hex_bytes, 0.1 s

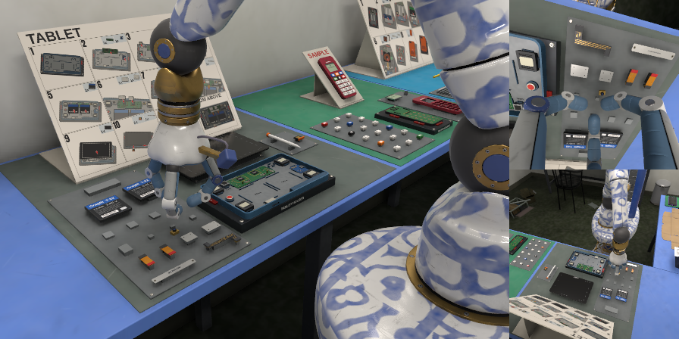R -120 380 626, -7 100 1, -91 -6 -41, 22, tips 0 -19 132, 16 10 132, -16 9 132. Base. Camera 419, 0 45 89, 100 1 0

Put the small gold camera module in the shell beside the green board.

8158368127FE7FF7AAD9A800800800800800800800800800800800800
